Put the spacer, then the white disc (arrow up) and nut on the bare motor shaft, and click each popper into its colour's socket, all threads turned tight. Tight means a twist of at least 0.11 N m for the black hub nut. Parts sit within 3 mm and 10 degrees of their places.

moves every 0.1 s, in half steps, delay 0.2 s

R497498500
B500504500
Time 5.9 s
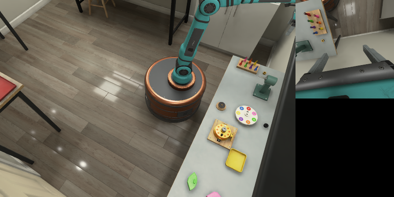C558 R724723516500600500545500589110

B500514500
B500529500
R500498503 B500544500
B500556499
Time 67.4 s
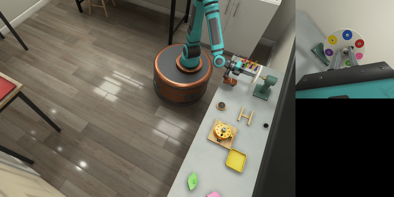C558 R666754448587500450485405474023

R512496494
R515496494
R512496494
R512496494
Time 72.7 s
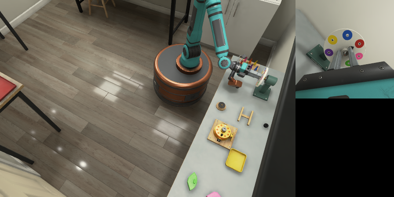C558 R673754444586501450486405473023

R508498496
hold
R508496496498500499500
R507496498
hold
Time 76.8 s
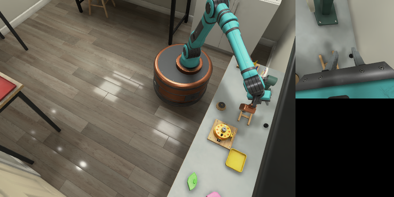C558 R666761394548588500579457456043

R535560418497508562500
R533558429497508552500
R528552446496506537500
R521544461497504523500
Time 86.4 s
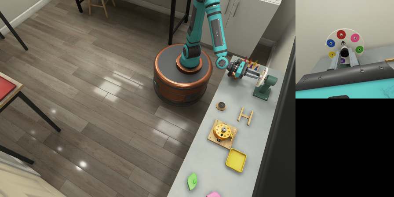C558 R670754446587500451451499413024

R500498500579500456500
R500498500614500437500
R500498500629498429500
R500498500634498425500
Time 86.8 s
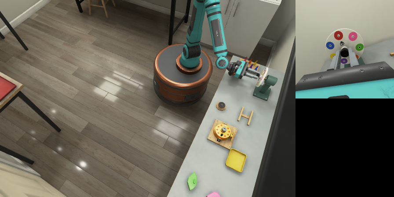C558 R670754446587500450453533418024

R500498500631500425500
R500498500610500439500
R500498500583500454500
R500498500560500466500
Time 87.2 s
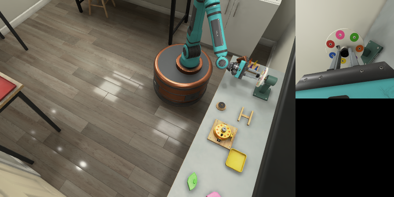C558 R670754446587500450479591463024

R500498500548500472500
R500498500546500475500
R500496500548500472500
R500496500570500461500
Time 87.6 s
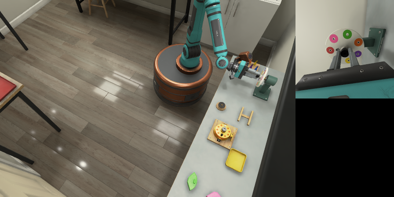C558 R670754446587500451497600495024

R500496500595500445500
R500496500618500433500
R500496500630500427500
R500496500635500424500
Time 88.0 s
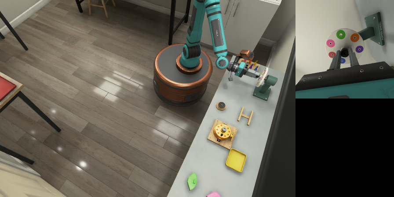C558 R670754446587500451524587543024

R500496500635500424500
R500496500636500422500
R500496500635500424500
R500496500637500425500
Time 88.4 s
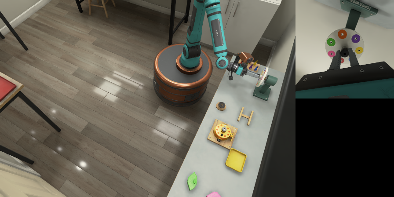C558 R670755446587500451546532582024

R500496500637500425500
R500496500637500425500
R500496500637500425500
R500496500637500425500
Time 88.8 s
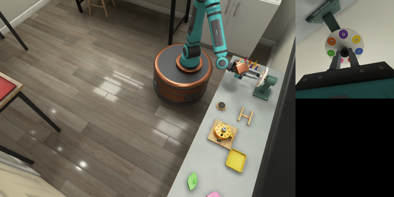C558 R670755446587500451543452576024

R501496498637500425500
R501496498637500425500
R501496498629500429510
R501496498564500464507
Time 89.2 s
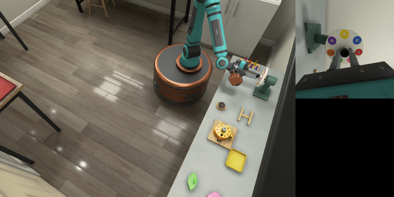C558 R670754446587500451506401512025

R500498500485500509500
R498496503413500548500
R498496503380500568500
R498496503367500573500
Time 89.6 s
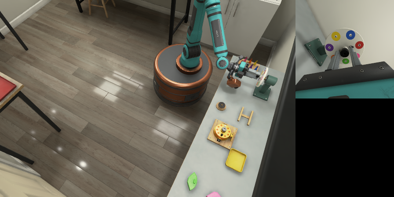C558 R670754445587500451503400506031

R500498503365500574500
R500498503363500575500
R500498503363500575500
R498498503363500575500
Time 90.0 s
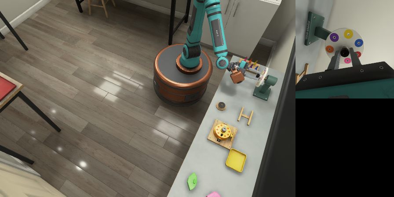C558 R670754445587500451538437568031

R498498503365500574500
R498498503365500574500
R499496502365500574500
R499496502363500575500
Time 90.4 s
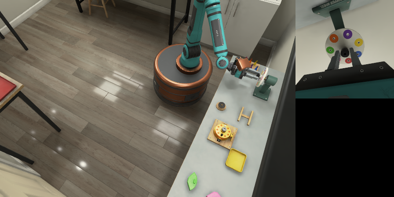C558 R670755445587500451549515586031

R499496502363500575500
R499498502363500575500
R500498503365500574500
R500498503365500574500
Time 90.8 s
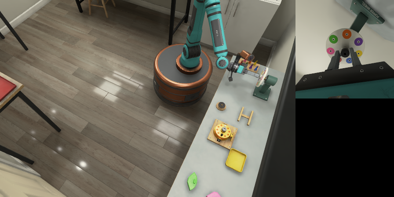C558 R670754445587500450527584548031

R499498504365500576500
R498496503365500576500
R498496503365500576500
R499496502365500576500
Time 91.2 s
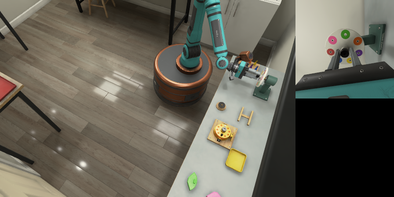C558 R670755445587500450488597478031

R499498502363500575500
R499498502363500575500
R499498502369500572500
R500496503402502555500
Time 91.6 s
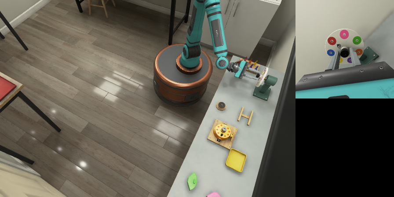C558 R670754445587500451457546423031

R500496503441502532500
hold
hold
hold
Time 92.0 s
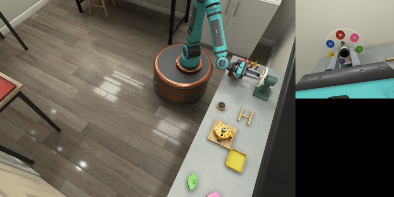C558 R670754445587499451451498413031

R498498503
R498498503519500489488
R498498503556500468500
R500498503595498448500
R499498502622498434500
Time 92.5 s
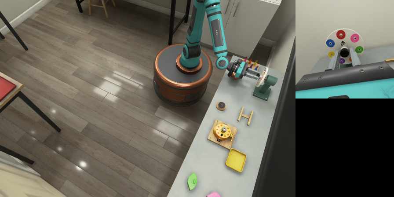C558 R670754446587499450451507413024

R499496502633498427500
R499496502634500425494
R499496502635500424500
R499496502635500424500
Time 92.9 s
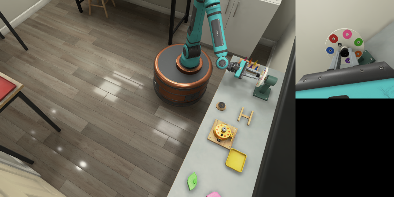C558 R670754445587500451463567435024

R499496502622500431500
R499496502598500445500
R499496502571500459500
R499496502553500468500
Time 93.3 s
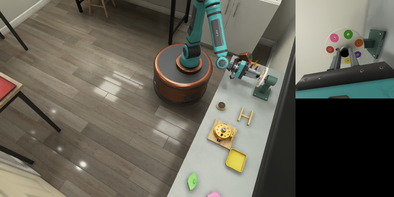C558 R670754445587500451502600503024

R499496502547500473500
R499496502544500474500
R499496502553500468500
R499496502579500456500
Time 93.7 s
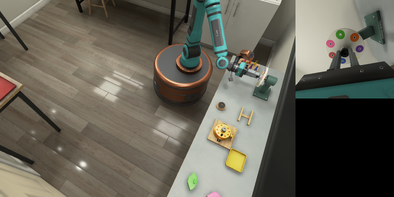C558 R670754445587500451518593531024

R499496502605500443500
R499496502623500432500
R499496502631500425500
R499496502634500425500
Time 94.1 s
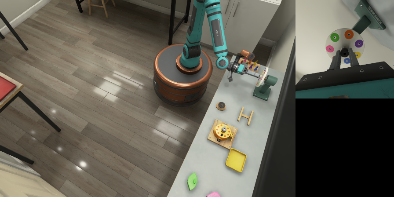C558 R670754445587500451539561569024

R499496502635500424500
R499496502634500425500
R499496502625500430500
R499496502599500443500
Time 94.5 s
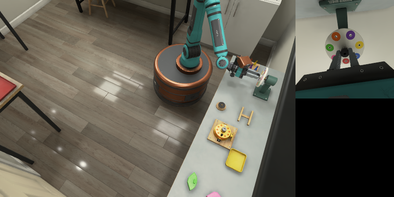C558 R670754445587500451549493587024

R499496502574500459500
R499496502555500467500
R499496502547500473500
R499496502544500474500
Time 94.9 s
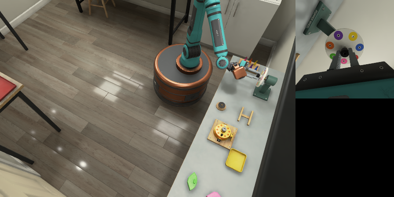C558 R670754445587500451538436567024

R499496502552500470500
R500496500576500456500
R500496500602500443500
R500496500622500431500
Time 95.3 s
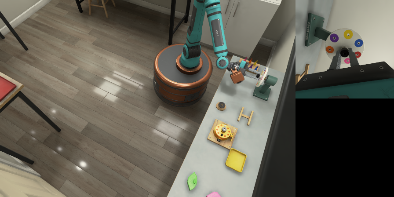C558 R670754445587500451527416547024

R500496500607500440510
R500496500537500479507
R499498502468500518500
R498498503432500538500
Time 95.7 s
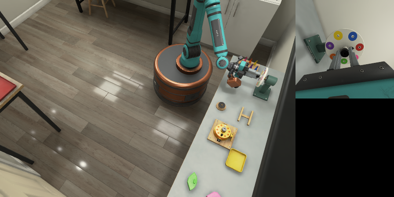C558 R670754445587500451495400492034

R498498503433500536500
R499498502445500530500
R500498503452500525500
R500498503454500525500
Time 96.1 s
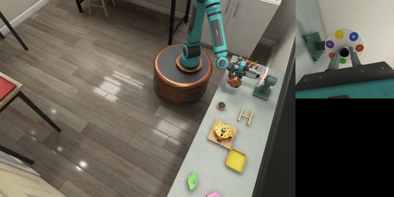C558 R670754445587500451511403520031

R500498503448500527500
R499496502426500541500
R499496502400500555500
R499496502378500566500
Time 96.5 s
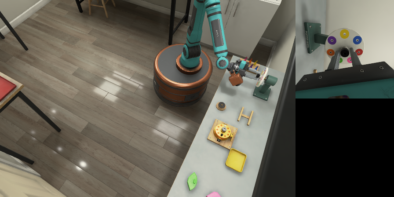C558 R670754445587500451525414544031

R499498504369500572500
R500498503365500574500
R499498504365500574500
R499496502365500574500
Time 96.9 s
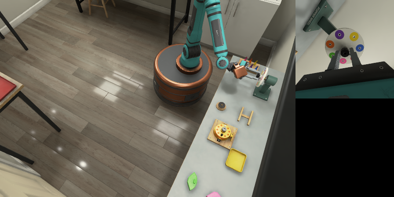C558 R670754445587500451548478585031

R499498502365500574500
R499498502363500575500
R499498502363500575500
R499496502363500575500
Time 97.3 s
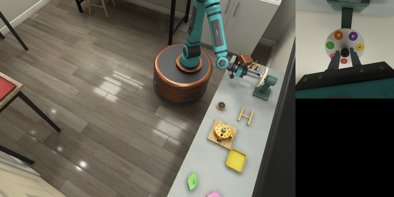C558 R670754445587500451541557571031

R499496502363500575500
R500496503363500575500
R500498503366500575500
R499498504366500575500
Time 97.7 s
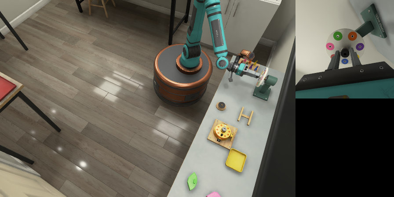C558 R670754445587499451511597519031

R498498503366500575500
R498496503363500575500
R499496502363502575500
R500496503363502575500
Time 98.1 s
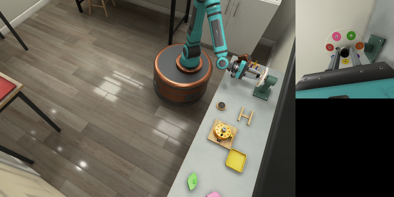C558 R670754445587500451468576443031

R500498503373502570500
R500498503409500550500
R499498502449500529500
hold
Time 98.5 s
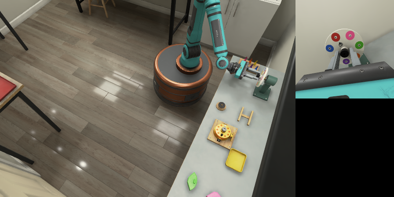C558 R670754445587499451451508413031

hold
hold
R500496503507500498488
R500496503540500478500
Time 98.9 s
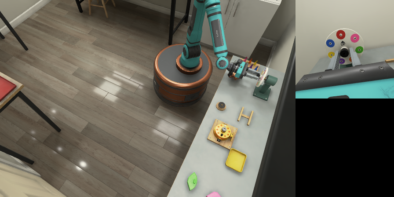C558 R670754445587499451451498413031

R500496503579500456500
R499496502612500436500
R499496502629500429500
R499496502634500425494
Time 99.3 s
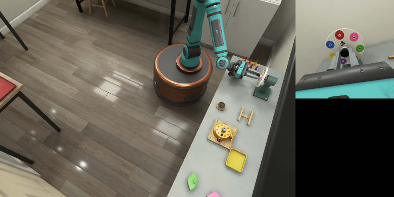C558 R671754445587500451452524415024

R499496502637500425500
R499496502637500425500
R499496502637500425500
R499496502635500424500
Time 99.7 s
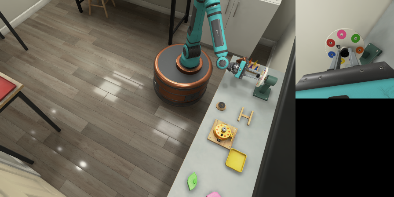C558 R671754445587500451481592466024

R499496502634500425500
R499496502634500425500
R499496502634500425500
R499498502635500424500
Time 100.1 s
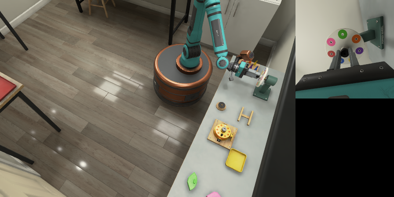C558 R671754445587500451516595528024

R499498502635500424500
R499498502635500424500
R499498502635500424500
R499498502635500424500
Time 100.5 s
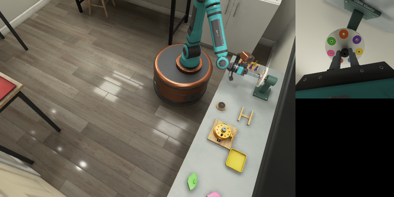C558 R671754445587500451545540580024

R499498502635498424500
R499498502635498424500
R499498502637498425500
R499498502635498426500
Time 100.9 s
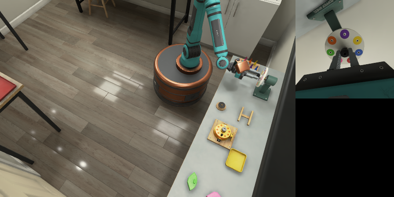C558 R671754445587499451542449575024

R499498502635498426500
R499498502635500426500
R499498502622500434510
R499496502555500470507
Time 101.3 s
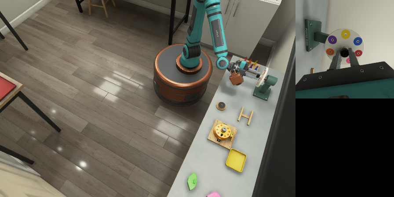C558 R671754445587499451514405527024

R499496502476500514500
R499496502409500550500
R499496502377500568500
R499498502367500573500
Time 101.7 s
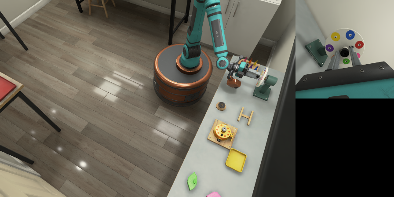C558 R671754445587500451500400500031

R500498503363500575500
R500498503363502575500
R500496503363500575500
R499496502365500574500
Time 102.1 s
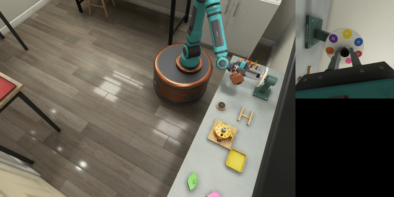C558 R671754445587500451535431563031

R499496502365500574500
R499498502365500574500
R499498502363500575500
R499498504363500575500
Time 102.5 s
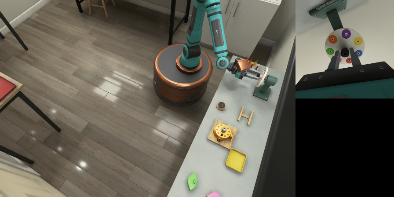C558 R671754445587500451549507587031

R499498504363500575500
R500498503365500574500
R499498502365500574500
R499496502365500576500
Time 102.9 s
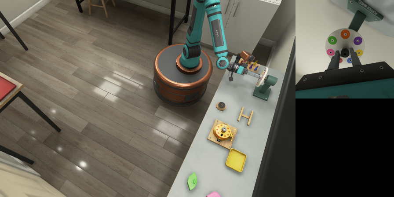C558 R671754445587500451527585546031

R499496502365500576500
R499496502365500576500
R500498503363500575500
R499498502363500575500
